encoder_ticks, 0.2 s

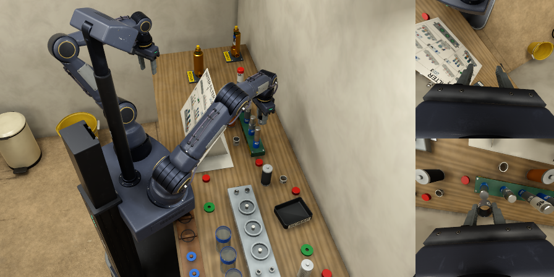R joints -16 53 -2 65 -19 69 33, 591 -88 202, 0 0 -100, 17 99 0, 31. L joints 4 -20 5 111 -18 88 22, 261 298 393, 0 0 -100, -36 93 0, 52. Torso joints 572. Base. Camera -315 -980 1416, 39 56 -73, 81 -58 -2
1870,2653,2030,2782,1828,2828,2420,31,2099,1823,2105,3314,1841,3052,2297,52,572,0,0,2048

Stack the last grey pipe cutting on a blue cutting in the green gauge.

1869,2646,2028,2814,1826,2804,2427,21,2099,1823,2105,3315,1841,3052,2297,52,572,0,0,2048
